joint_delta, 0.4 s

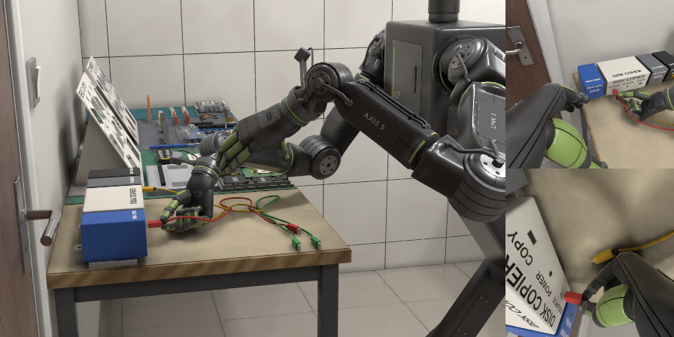R joints 34 1 -25 76 38 -63 156, 624 37 42, 66 75 -6, -11 1 -99, 0, tips 14 39 124, 16 55 126, 7 45 62, -10 43 56, -22 42 50. L joints 37 56 -22 122 68 -71 58, 466 189 202, 1 -58 -82, -100 -2 0, 96, tips 15 12 123, 21 -106 124, 4 -106 125, -13 -107 122, -28 -104 102. Torso joints 439. Base. Camera 688 1448 515, -17 -95 -25, -98 18 -2

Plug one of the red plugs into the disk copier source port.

R508498502488501504496500t505534482i507467480m500500501r500500501l501500501 L501499499499500500499500 B500500500
